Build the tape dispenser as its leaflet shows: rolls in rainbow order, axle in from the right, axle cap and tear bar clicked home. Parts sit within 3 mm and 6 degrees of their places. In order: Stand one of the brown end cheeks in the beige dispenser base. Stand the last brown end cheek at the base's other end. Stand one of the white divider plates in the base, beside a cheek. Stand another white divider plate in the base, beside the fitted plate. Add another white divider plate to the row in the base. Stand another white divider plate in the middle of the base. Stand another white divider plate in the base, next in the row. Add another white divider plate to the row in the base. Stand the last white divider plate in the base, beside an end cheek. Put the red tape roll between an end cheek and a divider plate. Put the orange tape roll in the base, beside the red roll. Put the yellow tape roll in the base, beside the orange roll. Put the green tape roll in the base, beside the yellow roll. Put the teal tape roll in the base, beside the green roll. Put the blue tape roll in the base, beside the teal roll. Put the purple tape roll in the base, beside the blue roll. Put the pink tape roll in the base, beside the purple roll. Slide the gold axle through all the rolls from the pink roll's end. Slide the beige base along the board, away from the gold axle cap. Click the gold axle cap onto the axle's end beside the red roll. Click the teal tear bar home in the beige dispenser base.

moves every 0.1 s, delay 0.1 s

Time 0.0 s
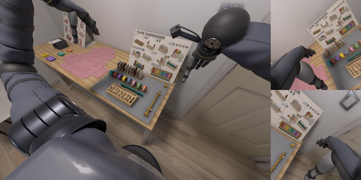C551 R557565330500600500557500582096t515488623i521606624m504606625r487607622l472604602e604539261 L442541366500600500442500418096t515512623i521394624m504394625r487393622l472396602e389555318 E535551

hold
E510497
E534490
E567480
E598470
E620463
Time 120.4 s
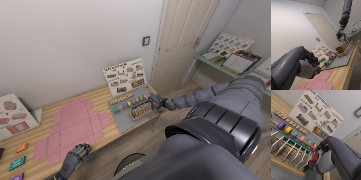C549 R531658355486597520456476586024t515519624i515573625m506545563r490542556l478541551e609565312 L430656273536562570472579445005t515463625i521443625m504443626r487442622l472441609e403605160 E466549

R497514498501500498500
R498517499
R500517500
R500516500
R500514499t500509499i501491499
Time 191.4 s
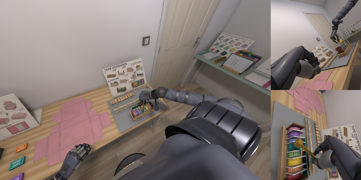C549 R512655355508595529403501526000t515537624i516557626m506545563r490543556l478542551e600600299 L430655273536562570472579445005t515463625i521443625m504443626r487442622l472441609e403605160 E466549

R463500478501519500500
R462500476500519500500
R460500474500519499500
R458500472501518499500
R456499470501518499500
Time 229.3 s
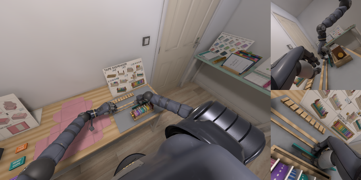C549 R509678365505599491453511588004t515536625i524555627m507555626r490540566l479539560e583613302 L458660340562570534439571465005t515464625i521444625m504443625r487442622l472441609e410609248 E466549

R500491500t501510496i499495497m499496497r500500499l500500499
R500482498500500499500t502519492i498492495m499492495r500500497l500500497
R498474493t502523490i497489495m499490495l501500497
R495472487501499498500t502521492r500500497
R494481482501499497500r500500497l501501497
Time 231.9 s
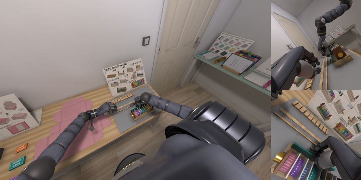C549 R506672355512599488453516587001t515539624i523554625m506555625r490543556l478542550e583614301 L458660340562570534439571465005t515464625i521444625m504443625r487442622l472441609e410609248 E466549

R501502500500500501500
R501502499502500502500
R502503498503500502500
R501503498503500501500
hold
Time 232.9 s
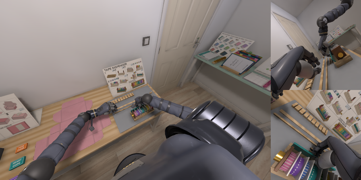C549 R506672355508599492452511587000t515539624i523554625m506555625r490543556l478542550e585613299 L458660340562570534439571466005t515464625i521444625m504443625r487442622l472441609e410609248 E466549

hold
R500500500
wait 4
Rt501510497i499494498m500495498
Rt500499500i500499500m500499500
Rt500499500i500501500m500501500
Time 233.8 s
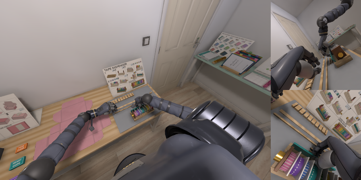C549 R506672355508599492452511587002t515538624i524555626m506555625r490543556l478542550e585613299 L458660340562570534439571465005t515464625i521444625m504443625r487442622l472441609e410609248 E466549

Rt500498500i500503500m500503500
Rt500499500
hold
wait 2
R500499500
R500497500
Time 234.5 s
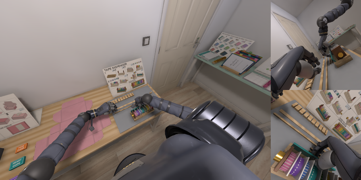C549 R506672355508599492452511587007t515536624i524558626m506558625r490543556l478542550e585613299 L458660340562570534439571465005t515464625i521444625m504443625r487442622l472441609e410609248 E466549

R500495501
R500494501
R500494500498500500500t500505500i500494500m500495500r500498510l501497509
R501495500495500500500
R501497500495499500500i500494500m500495500
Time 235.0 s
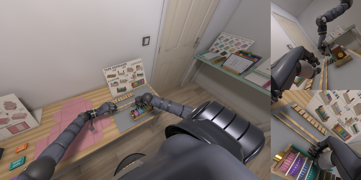C549 R506670355508599489452513587003t515538624i524555626m506556626r490541561l479540555e585612301 L458660340562570534439571466005t515464625i521444625m504443625r487442622l472441609e410609248 E466549

R500498500t500504500i500496499m500496499r500500503
Rt500502499i499497499m500498499
Rt501510497i498494498m499495498r500500499l500500499
Rt502517493i497491497m499491496r500500497l501500497
R500501499t503522490i497489495m499490494
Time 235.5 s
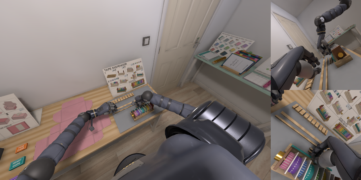C549 R506669355508599486451516586000t515542624i523550625m506551625r490540565l479539559e585612302 L458660340562570534439571465005t515464625i521444625m504443625r487442622l472441609e410609248 E466549

R501503499t503520491r500500497l501501497
R501505499m499491495r500500497l501500497
R500505500l500500498
R500505500r500500497l500500498
R500505499l500500498
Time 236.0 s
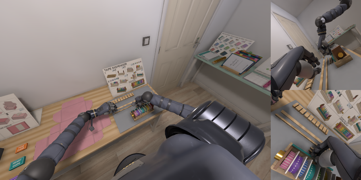C549 R507671355508599486451516586000t514545623i523549625m504549624r490540561l479539555e585612301 L458660340562570534439571465005t515464625i521444625m504443625r487442622l472441609e410609248 E466549

R500505499r500501497l500501498
Rl500501498
Rt503513495i498493498m502495498
Rt502507497i499495498m502498499r500502499l500501500
Rt502504499i500498499m502500500r500501501l500500501
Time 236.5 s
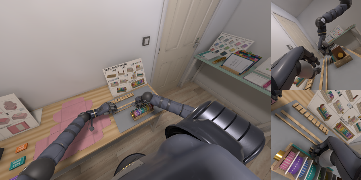C549 R507671355508599487451515586000t514544623i523549625m505548624r490541557l479540552e585612301 L458660340562570534439571466005t515464625i521444625m504443625r487442622l472441609e410609248 E466549

R500499499t501507498i500498499m500499500r500500502l500500502 L498497497t500508500i500492500m500492500r500492500l500493500
R499489500t502509497i499498499m500499500 L494492489t500516500i500483500m500486500r500484500l501488500
R501477503t501506498i500502500m500501500r500500502 L489486480t500523500i500479500m501481500r500479500l499481500
R505467504t501490501i503514503m501514502r500499503l501499502 L485480472t500520500i500480500m500480500l500480500
R512462502501500501500t501473501i503530502m501529502r500497504l501498503 L483478469i500487500m500486500r500487500l500485499
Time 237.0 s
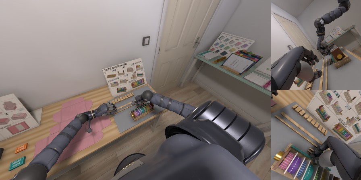C549 R507666355508599486451516586000t514542624i523548625m506550625r490542559l478540554e586611302 L456657335562571534438571465034t515478625i521428626m504430625r487428622l472429610e403609241 E466549

R521459500504501503500t501468501i501533501m500531501r500498504l501498503 L483478469l501492499
R529463499507501505500i500524499m499521499l500499503 L487481475
R532474496510500506500t500489499i498512498r500500502e543459486 L492487483
R531481493511499507500e539466473 L495492489
R530484492512499508500m500501500r500501501l500501501e528489450 L497495494
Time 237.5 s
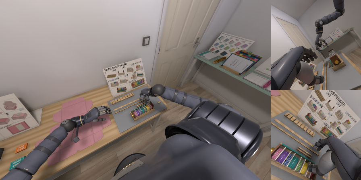C549 R519647356502600497451503587057t515510625i525582627m506583626r490539564l479538558e603595300 L448646321562571534438571465059t515490625i521416626m504416625r487415622l472413609e390605225 E466549

R533485492513500508500r500501501e522498436
R533487493513501506500l500501501e517495440 L499500499
R528490494511501505500
R518495497507500503500
R507499500
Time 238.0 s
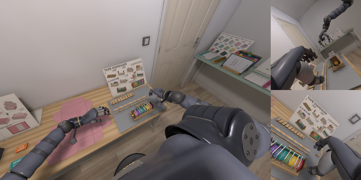C549 R536638352487597521452475584060t515509624i523584626m506584625r490540566l478539559e615589270 L447645319562570534439571466060t515490625i521416626m504416625r487415622l473413609e389605224 E466549

hold
hold
hold
R501500499
hold
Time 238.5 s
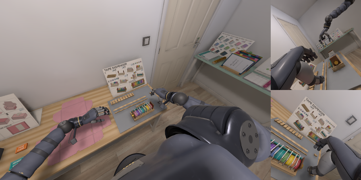C549 R537638352488597522452474584060t515509624i523584626m506584625r490540566l478539559e615589269 L447645319562570534439571465060t515490625i521416626m504416625r487415622l473413609e389605224 E466549

hold
hold
hold
hold
hold
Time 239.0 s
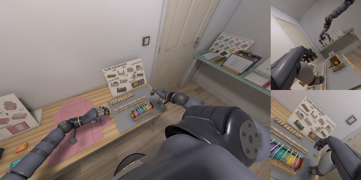C549 R537638352488597522452475584060t515509624i523584626m506584625r490540566l478539559e615589269 L447645319562570534439571465060t515490625i521416626m504416625r487415622l473413609e389605224 E466549

hold
hold
hold
hold
hold
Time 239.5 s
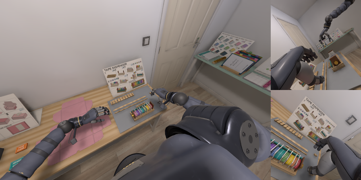C549 R537638352488597522452475584060t515509624i523584626m506584625r490540566l478539559e615589269 L447645319562570534439571465060t515490625i521416626m504416625r487415622l473413609e389605224 E466549

done
